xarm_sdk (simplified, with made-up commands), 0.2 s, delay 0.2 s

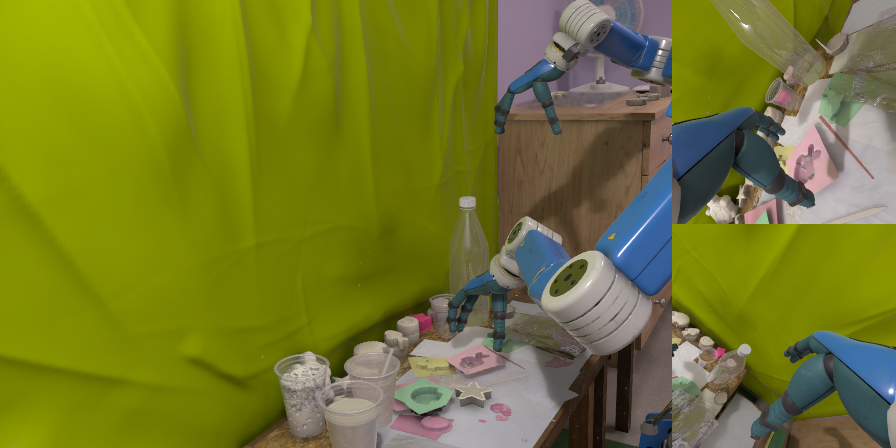R 492 -127 407, 0 0 -100, 100 0 0, 96, tips 15 -12 123, 21 106 124, 4 106 125. L 491 133 63, 11 20 -97, -92 40 -2, 91, tips 15 6 124, 21 -100 125, 4 -100 125. Camera -4 1224 593, 57 -78 -25, -82 -57 -7
right.set_servo_cartesian([491.9, -126.7, 406.6, 179.8, 0.2, 89.9])
right.set_gripper_position(850)
right.move_thumb(15.0, -12.0, 123.1)
right.move_index(21.2, 105.6, 124.3)
right.move_middle(4.0, 106.3, 125.3)
left.set_servo_cartesian([491.3, 132.5, 62.9, -178.9, 12.9, -113.4])
left.set_gripper_position(803)
left.move_thumb(15.2, 6.0, 124.3)
left.move_index(21.2, -99.9, 125.4)
left.move_middle(4.2, -99.5, 125.4)

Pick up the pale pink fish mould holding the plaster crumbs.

right.set_servo_cartesian([492.0, -126.7, 406.6, 179.9, 0.2, 89.9])
left.set_servo_cartesian([490.8, 132.0, 34.6, -178.8, 12.9, -113.9])
left.set_gripper_position(815)
left.move_thumb(15.3, 6.7, 124.3)
left.move_index(21.1, -99.9, 125.4)
left.move_middle(4.2, -100.5, 125.3)
